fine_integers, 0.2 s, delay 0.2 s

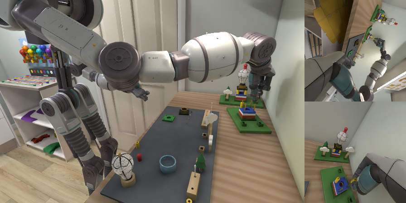R 891 33 132, 3 3 -100, 69 72 5, 0, tips 21 43 153, 25 71 155, 9 55 78. L 319 127 146, 30 -72 62, -69 29 66, 119, tips 21 14 152, 30 -130 154, 6 -130 154. Base. Camera 632 -689 415, -26 88 -40, 96 25 -7
89127,3319,13184,11683,28957,661,28,2119,4257,15256,2456,7106,15498,885,5544,7838,31853,12708,14577,9255,-789,8817,11900,2149,1371,15188,2990,-12965,15358,581,-13014,15448,0,0,0

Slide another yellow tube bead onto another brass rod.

89062,3235,13096,11785,28883,721,0,2241,4889,15090,2540,6510,15327,885,5544,7824,31858,12725,14590,9253,-793,8818,11900,2152,1355,15194,2992,-12968,15357,582,-13018,15446,0,-6,-3
